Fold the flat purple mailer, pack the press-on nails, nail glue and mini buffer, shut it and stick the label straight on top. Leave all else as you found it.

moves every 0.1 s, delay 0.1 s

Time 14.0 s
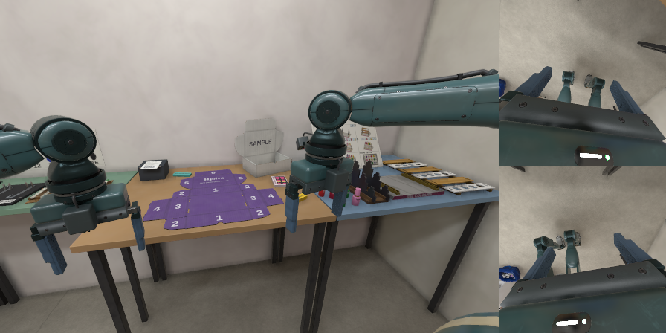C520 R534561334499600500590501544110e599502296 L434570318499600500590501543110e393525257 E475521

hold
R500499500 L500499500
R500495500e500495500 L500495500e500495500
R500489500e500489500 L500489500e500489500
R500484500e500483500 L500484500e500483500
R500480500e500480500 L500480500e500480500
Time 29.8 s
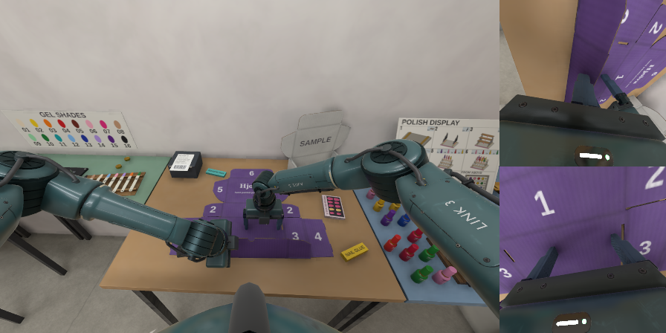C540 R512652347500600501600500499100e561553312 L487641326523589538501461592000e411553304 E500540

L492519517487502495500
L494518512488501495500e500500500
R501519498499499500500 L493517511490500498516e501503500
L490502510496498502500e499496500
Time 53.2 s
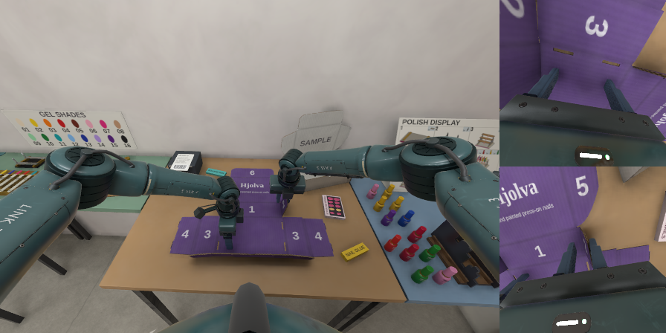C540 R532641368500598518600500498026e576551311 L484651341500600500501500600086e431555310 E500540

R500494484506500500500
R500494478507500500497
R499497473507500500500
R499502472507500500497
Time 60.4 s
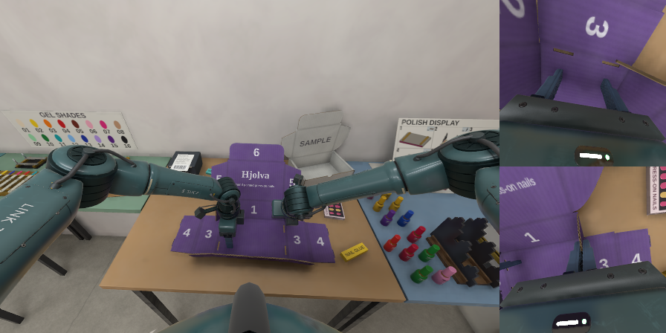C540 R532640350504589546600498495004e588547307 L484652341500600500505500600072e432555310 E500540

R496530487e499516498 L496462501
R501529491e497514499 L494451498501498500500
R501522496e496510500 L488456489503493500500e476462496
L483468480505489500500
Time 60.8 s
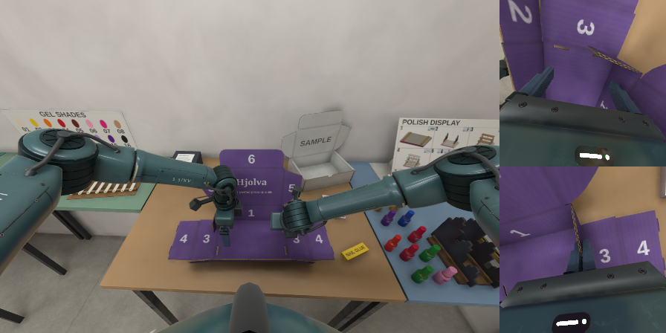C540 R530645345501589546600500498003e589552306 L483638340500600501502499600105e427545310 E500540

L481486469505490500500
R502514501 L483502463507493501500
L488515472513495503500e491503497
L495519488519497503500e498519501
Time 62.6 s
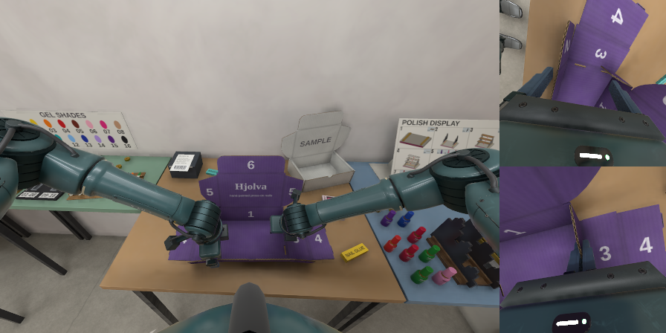C540 R530648344501590545600500499003e588553306 L475636324496596528486472595105e416541307 E500540

R503515499 L501504519491496499500
L500507517492498498500
L500511510493499498500
L500513505495500499500
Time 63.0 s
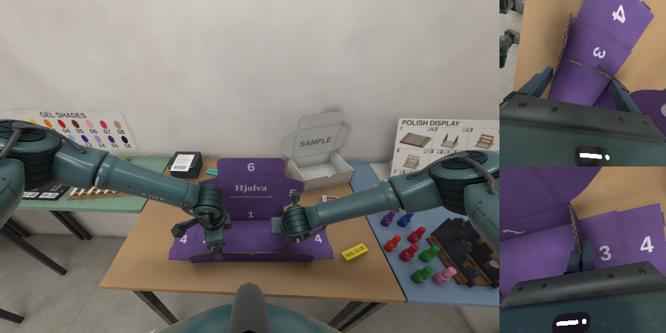C540 R530649344501589545600500499003e588554306 L476638330496599515479484596105e417543307 E500540

L500512503496500499500
L500512502
hold
hold
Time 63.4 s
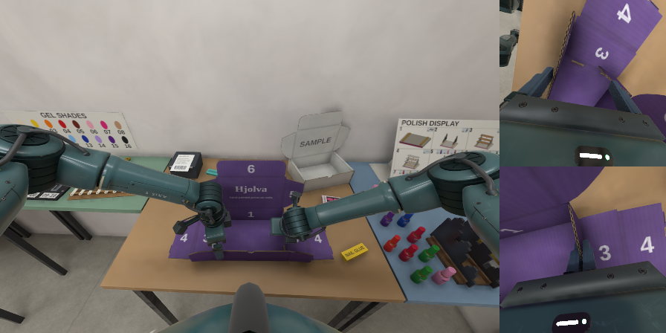C539 R530649344500589545600500499003e588555307 L476639331497599512478488597105e418544308 E500540

hold
L499509499
hold
hold
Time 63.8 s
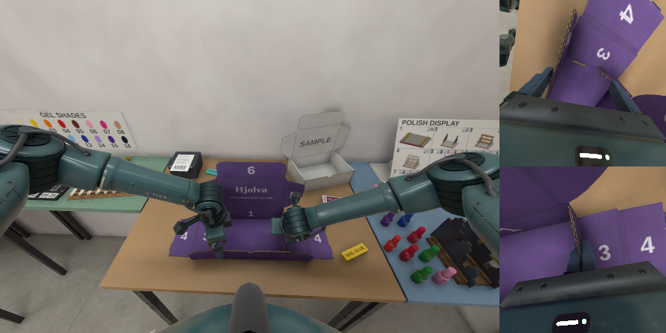C540 R530650344500589545600500499003e588555306 L476640331497599513478487597105e418544308 E500540

R500502502500500500500
hold
hold
hold
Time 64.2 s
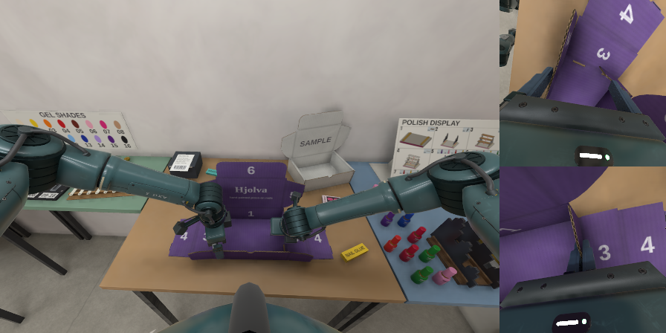C540 R530650344500589545600500499003e588554306 L476640331497599513478487597105e417544307 E500540

hold
R500501501
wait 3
R500501501500500500513 L499510501496501499493
R500499500499500500528 L499510503
R500487494497501500500 L499511503
R501473488497501500540
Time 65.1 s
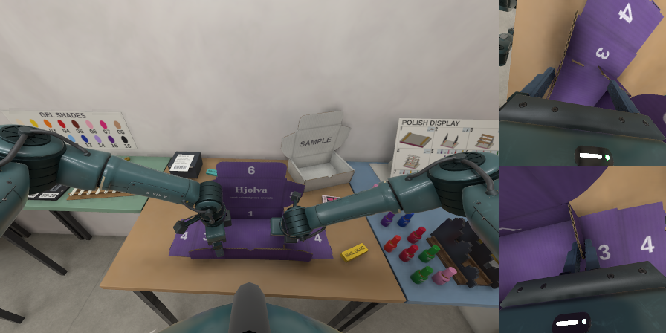C540 R530650343500590544600500499016e588554306 L476640332497599513478487597098e418544307 E500540

R503464484498505501540
R505464485498510503540
R508476489496521506540
R511489493494530508540
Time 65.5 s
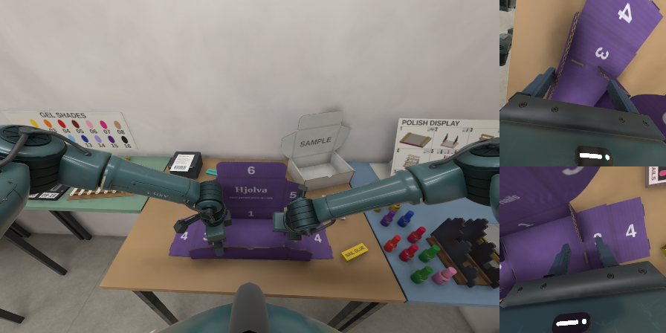C540 R531636337502591542600502492052e593546305 L476640332497599513478487597098e418544308 E500540

R513497494493534509539
R514498495493535510500e511504493
R514498494493535510500e513502492
R514498495493535510500e512501492
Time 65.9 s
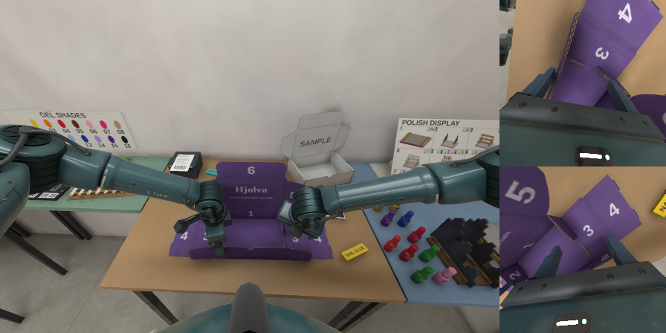C540 R537632334507595531584511448088e598547302 L476640332497599513478487597098e418544308 E500540

R514498495493535509500e514505490
R514497495494535509500e515504489
R513498494494535510500
R513500495494534510500
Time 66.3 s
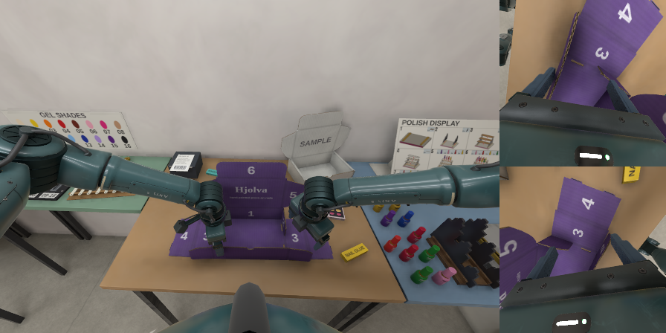C540 R543631331507598519546514412100e604548298 L476640332497599513478487597098e418544308 E500540

R511510496494530508500
R509521497495523506500
R505530498497512504500
R502531502499504501492
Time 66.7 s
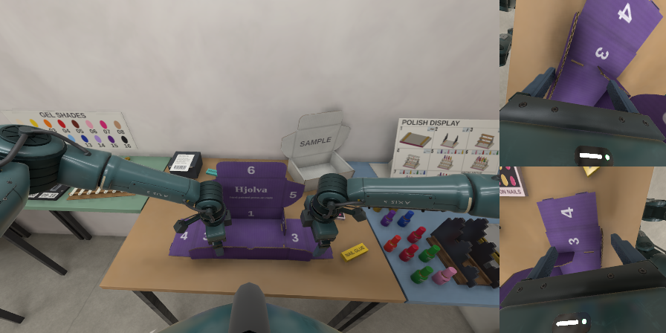C540 R547634328501600509503509400100e609552293 L476640332497599513478487597098e418544308 E500540

R499522511
R497511519500500500481
R493504522
R488502520500500501483
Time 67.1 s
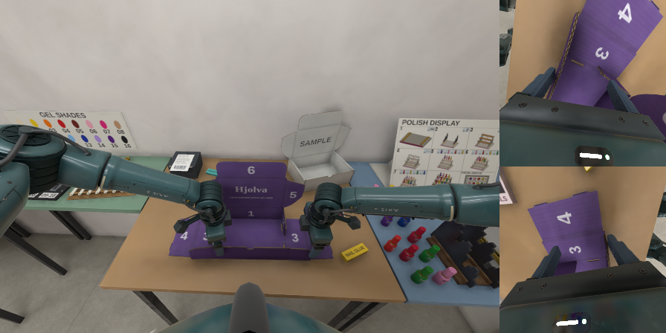C540 R547643331500600508499508400083e607556294 L476640332497599513478487597098e418544308 E500540

R482501515500499504500
R478500510500499508483
R473501505500499513500e498504500
R468501503500499517500e500506498
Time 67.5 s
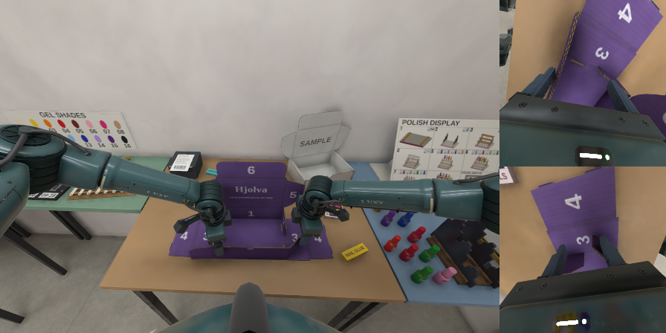C540 R542643337496600508500508400062e602558297 L476640332497599513478487597098e418544307 E500540

R466501502500498519500
R467501501500498519512
R467500501501498518500
R472500501501499516522 L499511499496501499500
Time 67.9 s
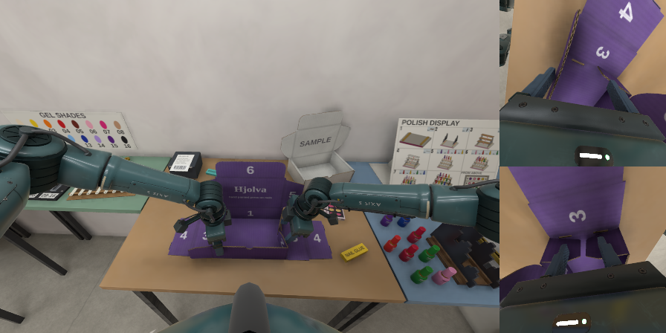C540 R530643338473596508499508400055e602562296 L475640332497599513478486597098e418544307 E500540

R479501501500499512500
R484502502500499507519
R488502501
R492501501500500501513
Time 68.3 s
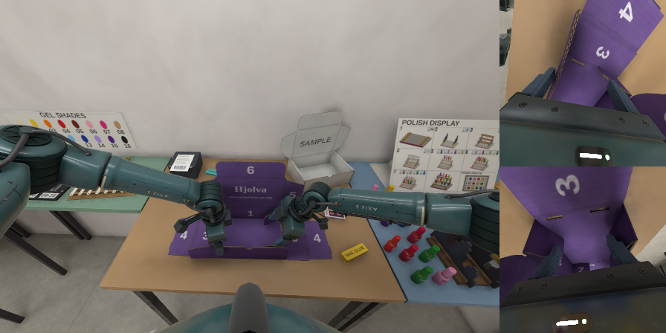C540 R519643338454589508499509400084e601566295 L476640333497599513478486597098e418544308 E500540

R495502500 L499511499
hold
R498503499
R499502499499500500490
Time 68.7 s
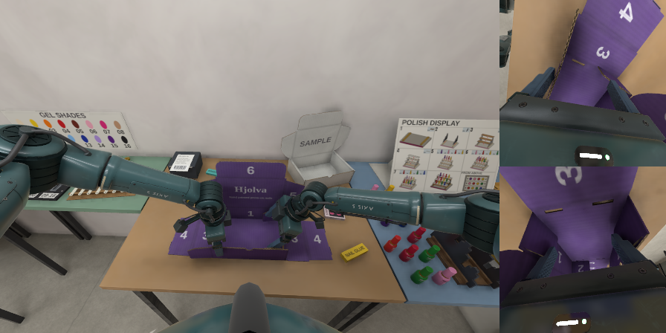C540 R517642338453588508500509400101e600566295 L475640332497599513479486597099e418544307 E500540

R502498499499500500490
R508491500500501498490
R518480500501500494469
R527472498501497490490
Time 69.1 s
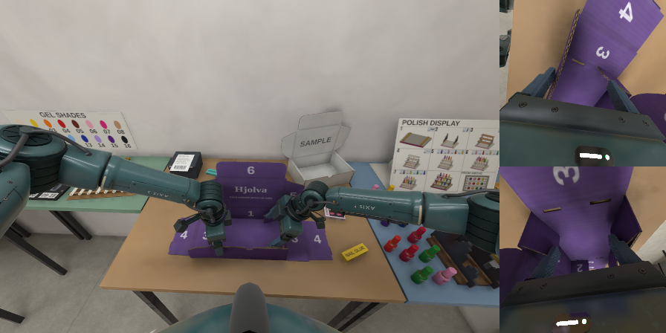C540 R517641337453588508500509400091e602565295 L476640332497599513479486597098e418544307 E500540

R533476498503486486460
R537487499505475484460
R538496500506468484460
R537501500506466485460e506484499
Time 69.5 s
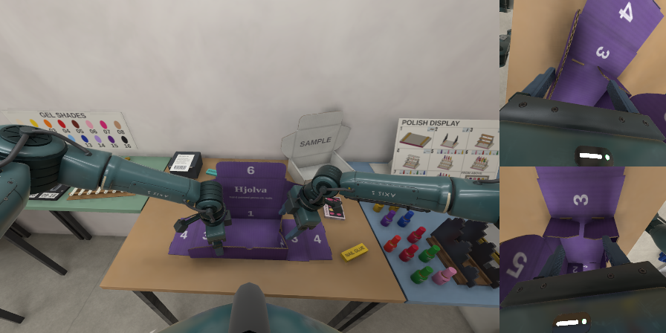C540 R528632336466594506514512402071e607556294 L476640333497599513479486597098e418544308 E500540

R535504501506465486460
R535507502505464487460
R537512502504463489461
R538517502503463490500
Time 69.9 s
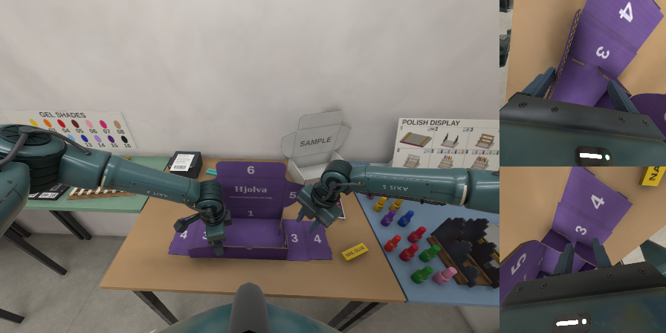C540 R543631336484599503561513422035e610551293 L476640333497599514479486597098e418544307 E500540

R538522503502463491500
R539525504500463492500
R538527504499463493500
R536528503498465494500
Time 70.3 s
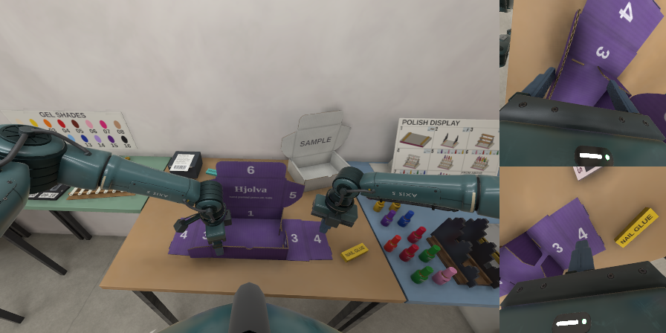C540 R561640337497600502596503471000e612552290 L476640333497599514479486597098e418544307 E500540

R526526502499474496500
R515522502499485497500
R505520502
R501519502
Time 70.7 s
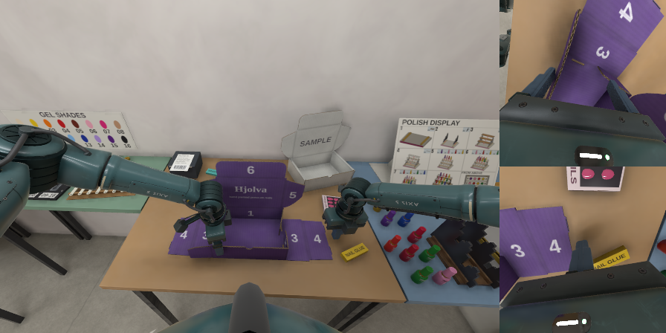C540 R573650337503600500600497509000e612555290 L476640333497599514479486597098e418544307 E500540

R500513501500500500500
hold
hold
R489506500 L500511499
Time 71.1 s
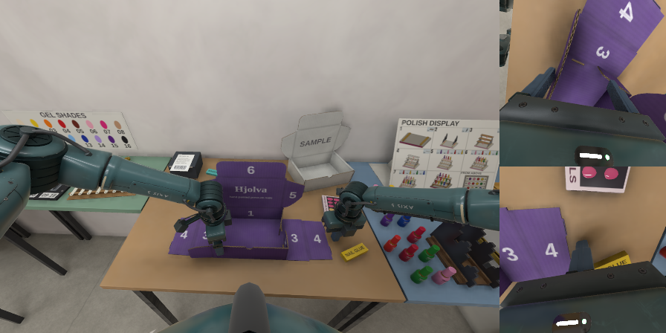C540 R573653338503600500599497510000e611557291 L476640333497599514479486597098e418544308 E500540

R480504500500501500500e491501508 L500512500
R478503499500501501500e491500508
R486503500 L500512501
R493502500503501501500
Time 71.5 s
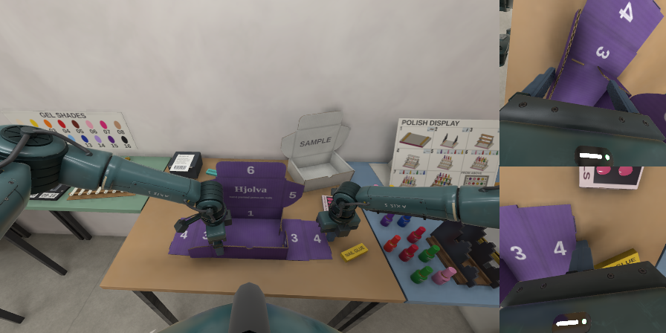C540 R569653337504600500600496509000e609557292 L476640333497599514478486597098e418544308 E500540

R493501501507500501500
R493499501515500501500
R493496501522500502500
R492492500523502507500
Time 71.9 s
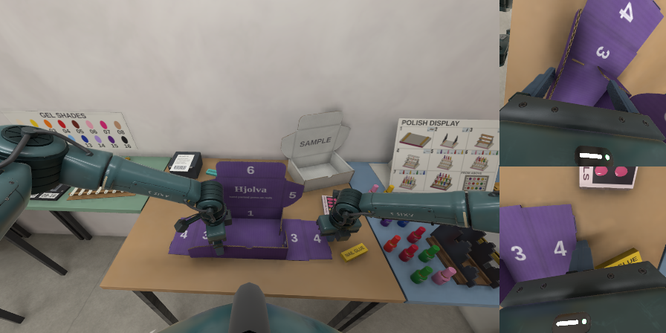C540 R568653337506599516599493507000e611556290 L475640333497599514478486597098e418544308 E500540

R491488500519505512500 L500512498
R489483501511508520500
R487478502503508525500
R483471503499505525500
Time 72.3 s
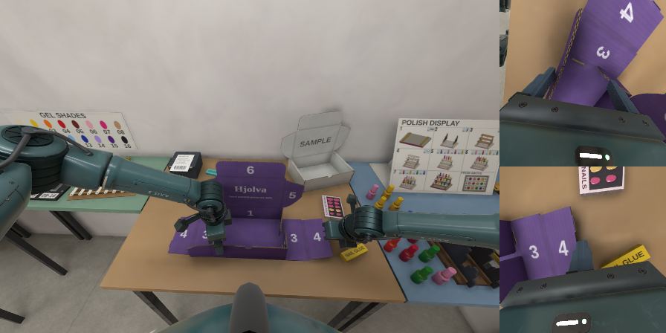C540 R567647337491592537599511498000e620556280 L475640333496599514478486597098e418544308 E500540

R479467503499501521500
R472464503499499514500
R467464503498498507500
R460470502490498495500e480487533
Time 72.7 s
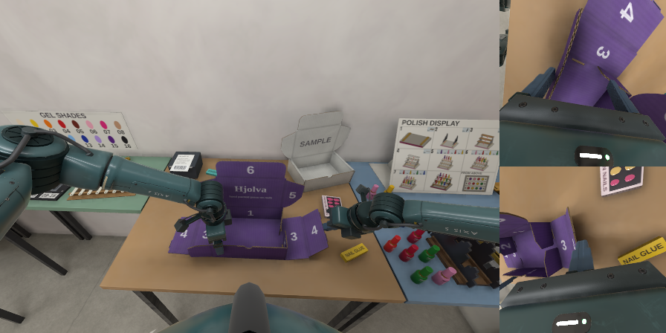C540 R559634337469588536594534496000e625551274 L475640333497599514478486597098e418544308 E500540

R457477502482498483515e460482557
R459483503476495476500e442482567
R464487502475494476529
R466492501483495485500
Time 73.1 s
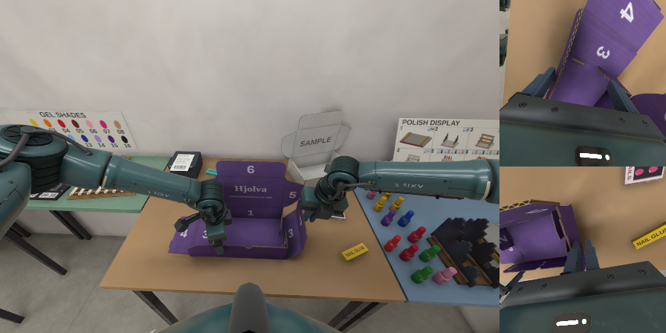C540 R545625338487598515599514494010e612545292 L476640333497599514478486596098e418544308 E500540

R469499501494498494526
R475506503502500499500
R481511506507500500521
R487514508511500500500
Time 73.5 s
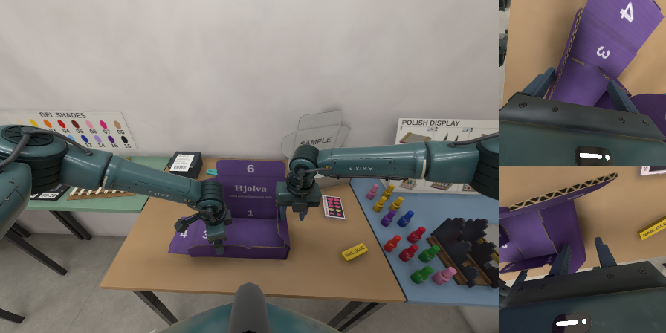C540 R532624338500600503600500498049e595544304 L476640333497599514478485596098e418544308 E500540

R490517510514500500506
R493519511515500500500 L499510497
R494521511515500500500 L499509497
R493521511515500500500 L499508497
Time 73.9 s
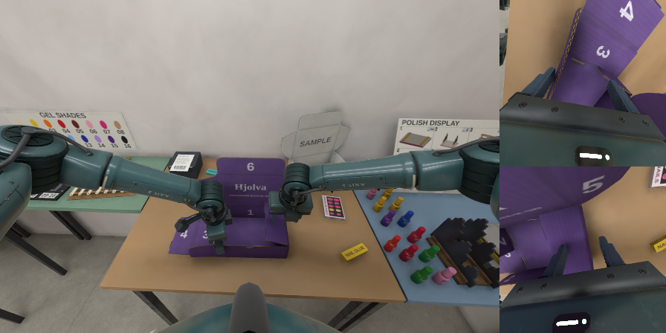C540 R528630340500598520600500498060e592547305 L476640334497599514478485596098e418544308 E500540

R491520511515500499493 L499507497
R492519510514500500500
R497519509513501500482
R502519509512501500500
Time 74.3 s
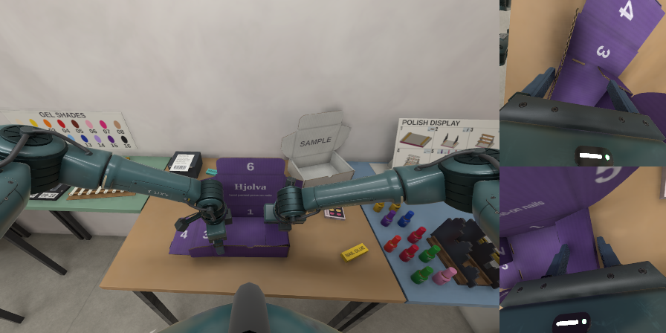C540 R525638344501591541600500498048e589552305 L476640333498599513478487597098e418544307 E500540

R503520508511500499487
R504519507509499492500
R504516505506499486491
R505510503503500483500
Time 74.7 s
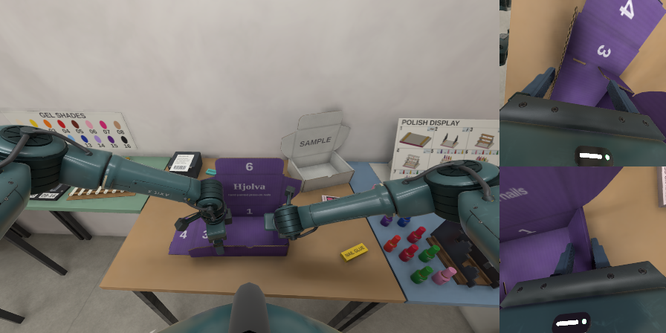C540 R527644347508584554600492498029e587558305 L476640333498599513478487597098e418544307 E500540

R503507502500500484490
R502506501500501489490
R500506501500501496490
R499505501500501502490
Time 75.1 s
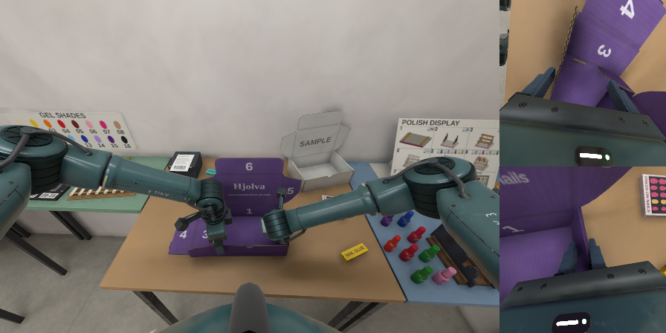C540 R529644347520581556597476499024e580558308 L476640333498599513478487597098e418544307 E500540

R500505501500501507490
R501505501500502510490
R502504501500502512491
R503504501500502510492
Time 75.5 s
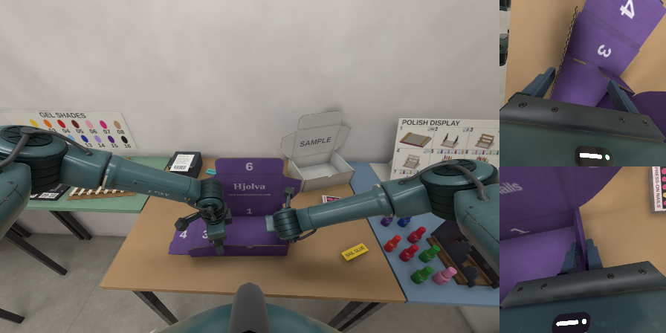C540 R529644347508583556600491499016e586558306 L476640333498599513479487597098e418544307 E500540

R503504501500502506493
R503503501500502502500
hold
hold
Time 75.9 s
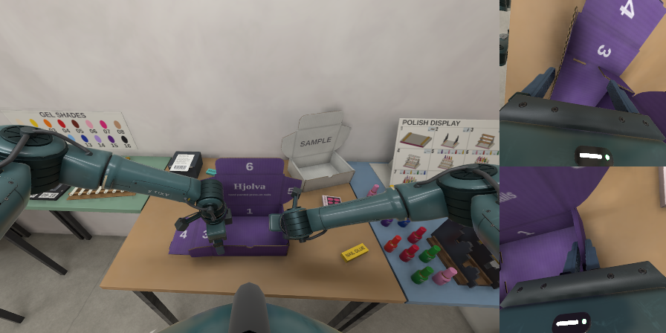C540 R529644347500583555600501499011e592558303 L476640333498599513479487597098e418544307 E500540

R503503501500501499496
R503503501500501499504
hold
hold
